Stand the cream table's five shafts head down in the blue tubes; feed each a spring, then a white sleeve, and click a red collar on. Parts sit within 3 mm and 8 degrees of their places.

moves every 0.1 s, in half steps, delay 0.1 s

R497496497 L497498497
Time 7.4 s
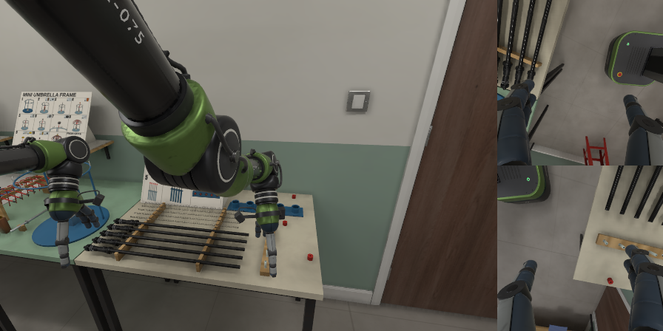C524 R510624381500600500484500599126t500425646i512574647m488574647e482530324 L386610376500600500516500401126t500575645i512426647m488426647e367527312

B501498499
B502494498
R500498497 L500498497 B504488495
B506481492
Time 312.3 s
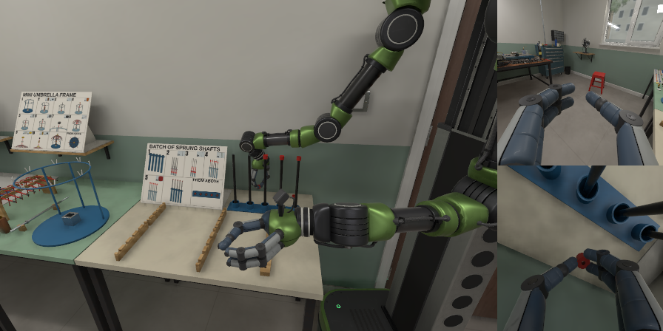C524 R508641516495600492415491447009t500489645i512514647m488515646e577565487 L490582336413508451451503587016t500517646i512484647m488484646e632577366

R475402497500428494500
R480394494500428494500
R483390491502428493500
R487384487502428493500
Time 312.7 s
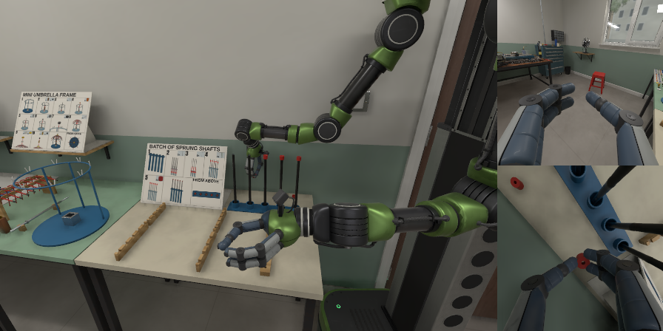C524 R503625516502600491443494418009t500489645i512514647m488515646e577566485 L490582336413508451451503587016t500517646i512484647m488484646e632577366

R490380484502428490500
R492378480502428490500
R493378473503428489500
R495386463503428489500
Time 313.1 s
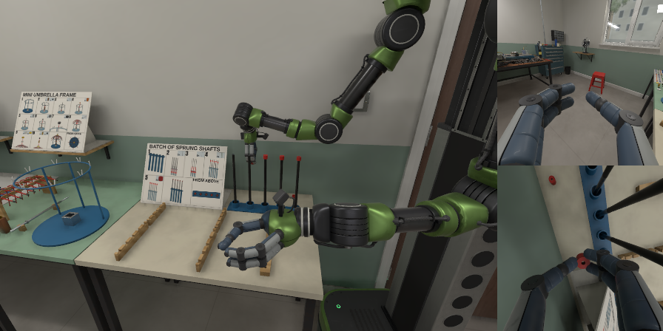C524 R501605513509599494481496402009t500489645i512514647m488515646e576566482 L490582336413508451451503587016t500517646i512484647m488484646e632577366

R494396450504428487500
R490416429506430489500
R481438412507432490500
R470470403506446492500
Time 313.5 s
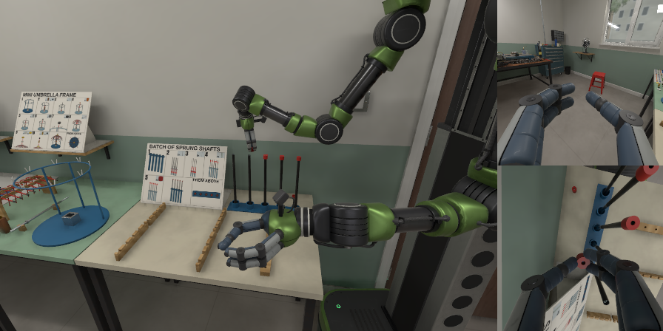C524 R500589504517599502521499402009t500489645i512514647m488515646e574565477 L490582336413508451451503587016t500517646i512484647m488484646e632577366

R463498408504460493500
R468512430
R479512456501490499500
R489508480
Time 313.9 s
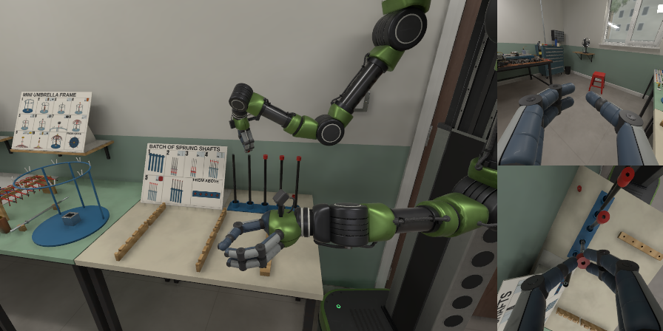C524 R494588491519598509542500409009t500489645i512514647m488515646e572564472 L490582335413508451451503587016t500517646i512484647m488484646e632577366

hold
R500500497
R501498499499500501500t500510496i500488495
hold
